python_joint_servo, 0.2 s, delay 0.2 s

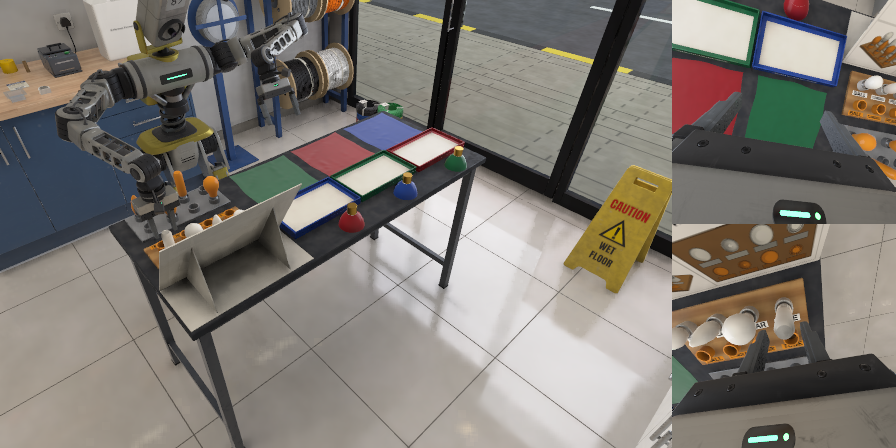R joints 95 38 -107 59 -79 81 -161, 572 -312 142, 0 0 -100, 1 -100 0, 44. L joints 131 62 -119 131 82 -73 69, 419 229 265, 48 0 -88, 1 -100 0, 110. Torso joints 424. Base. Camera 1624 -572 967, -58 50 -64, 65 76 0
right.servo_j([1.660, 0.656, -1.861, 1.023, -1.387, 1.406, -2.812])
right.gripper.move(0.044)
left.servo_j([2.279, 1.090, -2.076, 2.293, 1.426, -1.266, 1.209])
left.gripper.move(0.110)
torso.move(0.424)
base.move(0.000, 0.000, 0.000)

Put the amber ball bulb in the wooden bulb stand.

right.servo_j([1.769, 0.797, -1.852, 1.368, -1.410, 1.462, -2.611])
right.gripper.move(0.052)
